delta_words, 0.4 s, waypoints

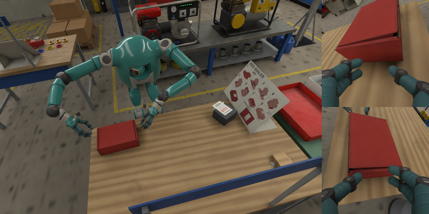R -516 881 640, 71 69 -15, 11 -32 -94, 47, tips 0 -32 145, 12 32 146, -12 32 147. L -198 952 723, -63 56 -54, -34 43 84, 48, tips 0 33 145, 12 -32 146, -12 -32 147. Base. Camera 1812, -6 73 68, 100 8 0

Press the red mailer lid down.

R right 93 up 4 away 11 tipaway 7 cw 5 tipleft 12 close 1t500500500i500500500m500500500 L right 0 open 1t500501500i500500500m500500500
